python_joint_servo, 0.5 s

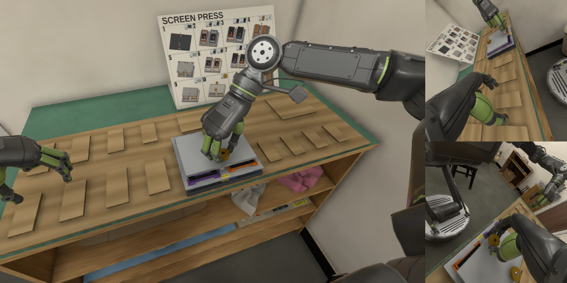R joints 101 54 -97 105 130 -72 -65, 393 -155 95, 0 0 -100, -35 94 0, 24, tips 15 28 124, 24 66 125, 6 67 125, -10 43 56, -22 42 51. L joints 93 69 -85 112 111 -65 -29, 420 222 106, 0 0 -100, -35 93 0, 70, tips 15 -5 125, 24 -89 125, 6 -90 125, -10 -40 66, -22 -39 59. Torso joints 294. Base. Head -19 46. Camera 98 -26 464, 66 -23 -72, -32 -95 0
right.servo_j([1.760, 0.936, -1.695, 1.829, 2.262, -1.256, -1.135])
right.gripper.move(0.024)
right.move_thumb(0.015, 0.028, 0.124)
right.move_index(0.024, 0.066, 0.125)
right.move_middle(0.006, 0.067, 0.125)
right.move_ring(-0.010, 0.043, 0.056)
right.move_little(-0.022, 0.042, 0.051)
left.servo_j([1.632, 1.207, -1.476, 1.957, 1.945, -1.127, -0.500])
left.gripper.move(0.070)
left.move_thumb(0.015, -0.005, 0.125)
left.move_index(0.024, -0.089, 0.125)
left.move_middle(0.006, -0.090, 0.125)
left.move_ring(-0.010, -0.040, 0.066)
left.move_little(-0.022, -0.039, 0.059)
torso.move(0.294)
base.move(0.000, 0.000, 0.000)
head.move(-0.330, 0.801)

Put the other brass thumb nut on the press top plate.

right.servo_j([1.747, 0.929, -1.696, 1.826, 2.254, -1.246, -1.138])
right.gripper.move(0.009)
right.move_thumb(0.016, 0.046, 0.119)
right.move_index(0.023, 0.058, 0.123)
right.move_middle(0.006, 0.058, 0.122)
right.move_little(-0.021, 0.041, 0.051)
left.move_thumb(0.015, -0.005, 0.124)
left.move_middle(0.007, -0.090, 0.125)
left.move_ring(-0.010, -0.040, 0.065)
left.move_little(-0.021, -0.039, 0.059)
